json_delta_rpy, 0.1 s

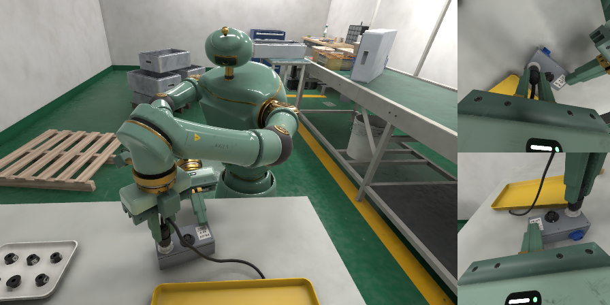R 591 356 59, 37 84 -40, 92 -40 0, 0. L 685 355 94, 1 -1 -100, -100 -1 -1, 18. Camera 821 659 466, -61 -60 -52, -72 69 4

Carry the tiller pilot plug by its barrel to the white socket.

{"left": {"grip": 0.11}}
